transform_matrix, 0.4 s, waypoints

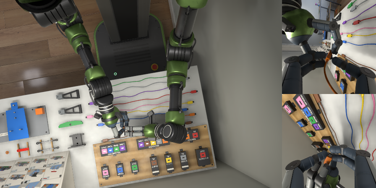R 501 -96 113, 54 36 -76, -84 32 -44, 5, tips 0 -11 130, 12 9 130, -12 12 131. L 507 -92 129, -18 -94 -29, 0 29 -96, 13, tips 0 15 129, 12 -15 131, -12 -14 130. Base. Camera 461 -22 1401, -7 2 -100, 18 98 0
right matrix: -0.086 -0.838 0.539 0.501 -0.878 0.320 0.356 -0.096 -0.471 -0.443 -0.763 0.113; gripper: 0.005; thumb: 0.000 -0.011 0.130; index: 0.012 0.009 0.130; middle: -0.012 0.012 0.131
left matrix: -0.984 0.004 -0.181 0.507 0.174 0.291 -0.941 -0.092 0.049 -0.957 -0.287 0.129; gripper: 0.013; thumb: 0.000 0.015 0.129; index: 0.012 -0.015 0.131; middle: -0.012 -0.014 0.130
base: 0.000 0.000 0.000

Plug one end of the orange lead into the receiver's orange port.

right matrix: -0.086 -0.837 0.540 0.501 -0.878 0.320 0.356 -0.096 -0.471 -0.443 -0.763 0.113; gripper: 0.000; thumb: 0.000 -0.010 0.129; middle: -0.012 0.007 0.129
left matrix: -0.987 -0.162 -0.020 0.506 -0.021 0.245 -0.969 -0.088 0.162 -0.956 -0.245 0.129; gripper: 0.012
